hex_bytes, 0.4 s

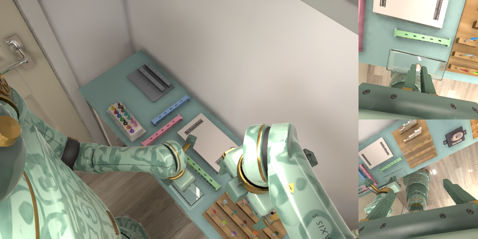R 127 565 155, 0 100 0, 48 0 -88, 110. L 12 835 285, 16 98 13, 66 -1 -75, 12. Base. Camera 932, 1 87 50, 100 -1 0

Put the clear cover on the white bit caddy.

8008008008008008000007DF7F48B780080080DB17800800800
